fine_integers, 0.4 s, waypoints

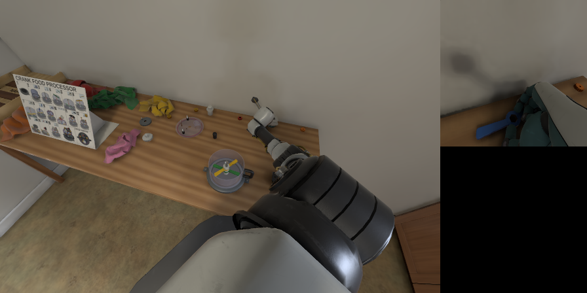R 382 -712 -4, 36 -9 -93, -24 -97 0, 11, tips 18 27 106, 18 64 107, 6 44 71, -10 40 63, -21 39 57. Base. Head -43 53. Camera 45 -57 690, 44 -41 -80, -68 -73 0
38171,-71219,-406,30164,-3731,5843,1136,1753,2745,10591,1766,6402,10717,610,4361,7066,-979,4015,6278,-2073,3919,5672,0,0,0,-7515,9182

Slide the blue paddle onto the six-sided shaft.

38199,-70902,212,30205,-3599,5854,835,1727,2958,10508,1768,6095,10713,611,4365,6662,-976,4111,5979,-2082,4024,5394,-13,-3,0,-7487,9186
